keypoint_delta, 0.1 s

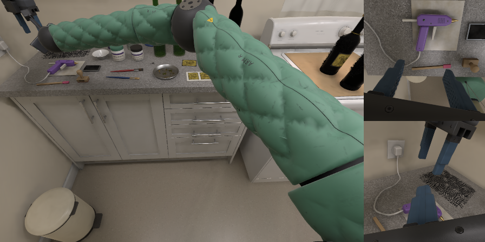R -585 291 730, -72 24 65, 51 -44 74, 0. L -667 291 812, -1 100 -7, 98 0 -17, 62. Camera 651, 0 74 67, 100 -1 0

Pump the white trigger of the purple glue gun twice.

R500522500 L500522500
